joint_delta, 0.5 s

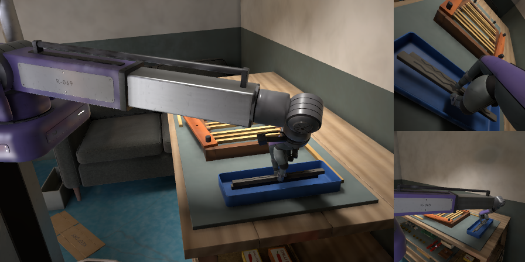R joints 9 82 258 32 -96 -114, 737 -21 62, 2 -5 -100, -24 97 -5, 0, tips 15 36 122, 17 59 122, 7 32 70, -8 28 65, -17 31 57. Torso joints 686. Base. Camera 663 -749 521, -16 90 -41, 99 14 -7

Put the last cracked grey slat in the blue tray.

R501477500500530493500t502514495i502487497m500500500r500500498l500499502 B500500500
